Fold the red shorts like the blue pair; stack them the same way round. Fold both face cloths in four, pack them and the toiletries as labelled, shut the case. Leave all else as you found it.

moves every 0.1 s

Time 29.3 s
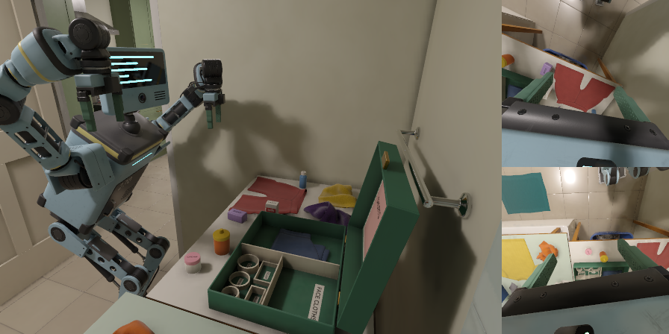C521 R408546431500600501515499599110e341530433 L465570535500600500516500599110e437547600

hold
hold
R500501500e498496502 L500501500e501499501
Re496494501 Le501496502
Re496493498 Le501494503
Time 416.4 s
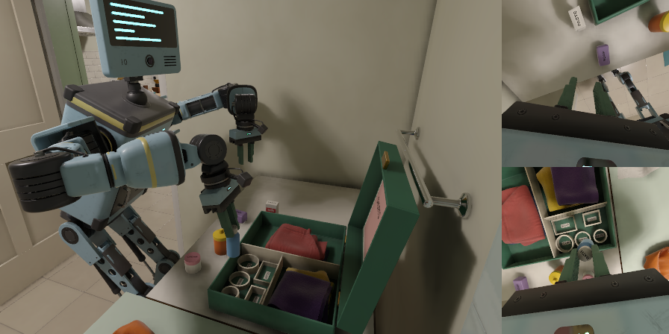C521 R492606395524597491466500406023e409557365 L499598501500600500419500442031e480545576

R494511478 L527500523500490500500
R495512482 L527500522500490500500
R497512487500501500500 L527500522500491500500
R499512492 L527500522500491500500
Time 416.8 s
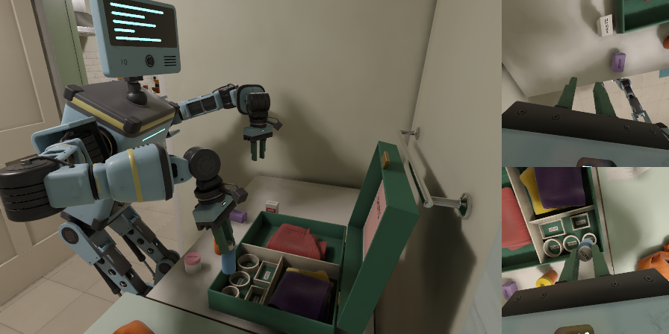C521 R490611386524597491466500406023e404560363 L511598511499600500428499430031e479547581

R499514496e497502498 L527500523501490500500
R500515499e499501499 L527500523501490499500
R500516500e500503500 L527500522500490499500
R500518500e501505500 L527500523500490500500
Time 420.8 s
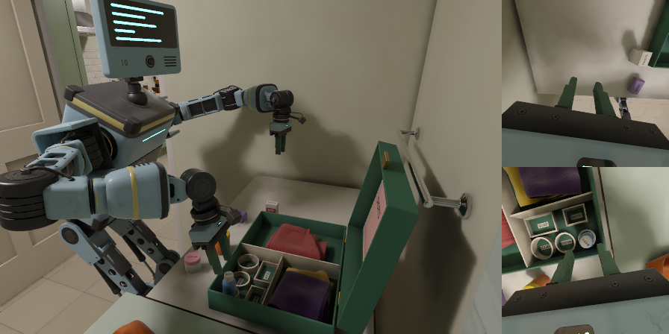C521 R486624388524597491465500406048e402564362 L533598529500600500450500414031e479549585

R479494521
R476496525500500500505e491498498
R475499527e492497498
R475503529501500501504
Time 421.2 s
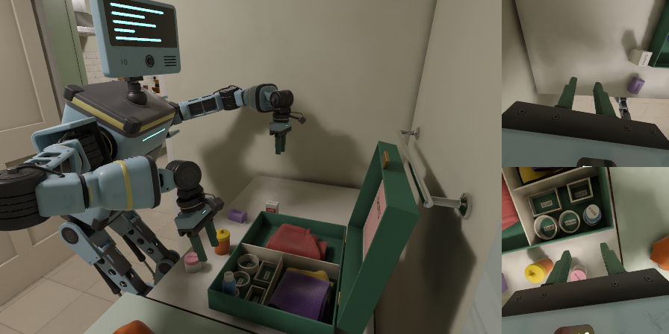C521 R476622399525596491465500406057e398563361 L533598529500600500450500414031e479549585

R476506529
R477508529500500500505
R478509526
R479510522
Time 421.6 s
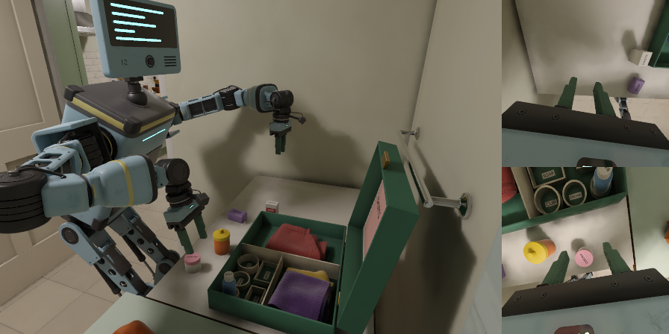C521 R466626411525596491465500406062e398564361 L533598529500600500450500414031e479549585

R482512517
R484514513
R486515510
R489515507501500501503
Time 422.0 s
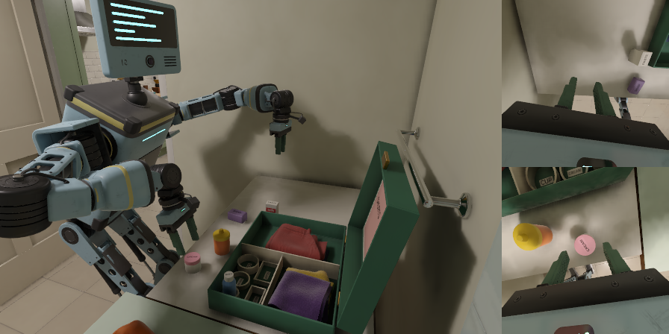C521 R459632416525596491465500406062e398566361 L533598529500600500450500414031e479549585

R493510504
R498503501500500500500
R500500500
hold
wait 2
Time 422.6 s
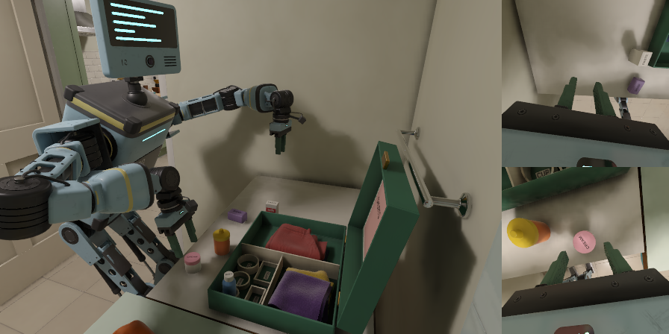C521 R458634417524597491465500406065e398567361 L533598529500600500450500414031e479549585

R503509500500500500497e504500501
R506517499e508500502
R506518498e507504502
R505515499e505506501
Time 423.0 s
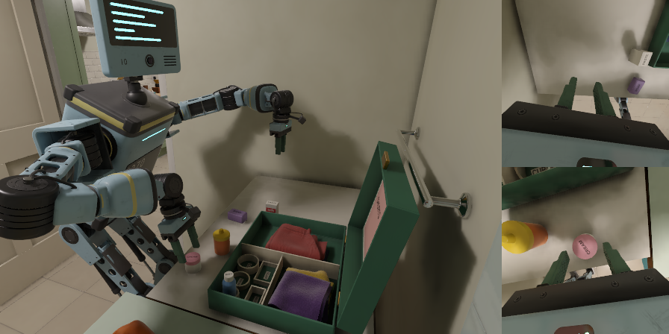C521 R460639417524597491465500406062e400568361 L533599529500600500450500414031e479549585

R504511499e504503501
R502510499
R501509499500500500497
R501507500
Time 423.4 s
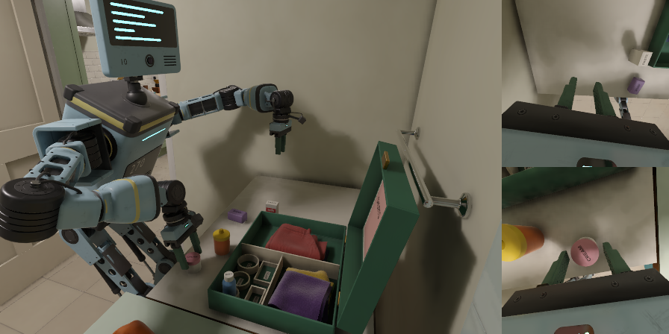C521 R461644416524597491465500406061e402569362 L533598529500600500450500414031e479549585

hold
hold
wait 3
R500500500500500500497
hold
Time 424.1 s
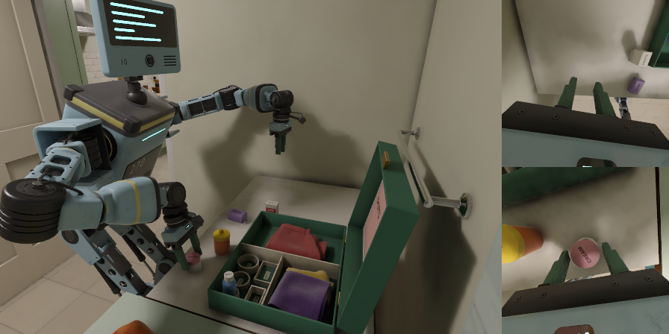C521 R461645416524597491465500406058e402570362 L533598529500600500450500414031e479549585

R500500500500500500497
R500500500500500500497
hold
R500500500500500500497
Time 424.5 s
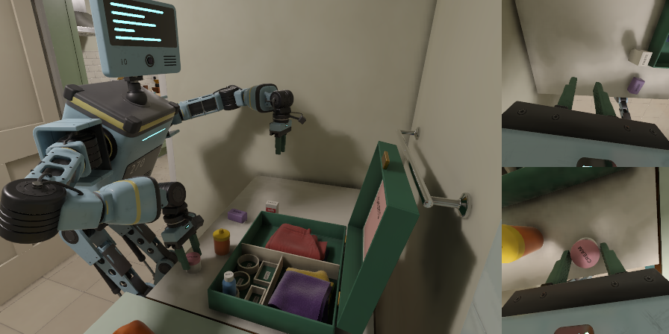C521 R461645416524597491465500406053e402570362 L533598529500600500450500414031e479549585

hold
R500500500500500500497
hold
R500500500500500500497
hold
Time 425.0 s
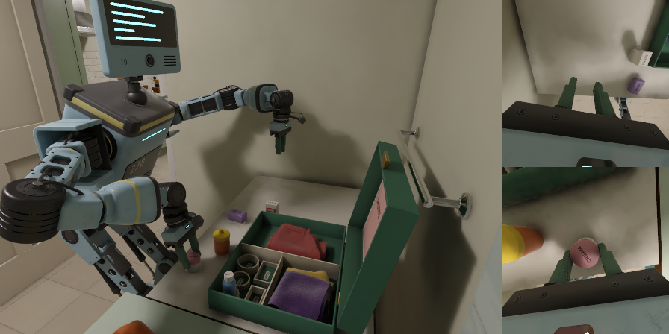C521 R461645416524597491465500406046e402570362 L533598529500600500450500414031e479549585

R500500500500500500497
hold
R500500500500500500497
hold
R500500500500500500497
hold
R500500500500500500497
hold
R500496500
R501487500
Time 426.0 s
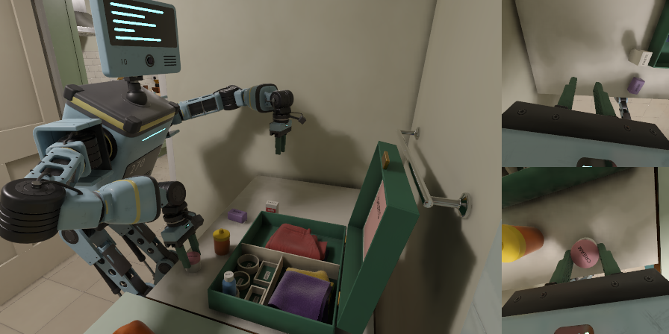C521 R461643416524597491465500406044e402570362 L533598529500600500450500414031e479549585

R502481499
R503479499
R508477497
R515474494
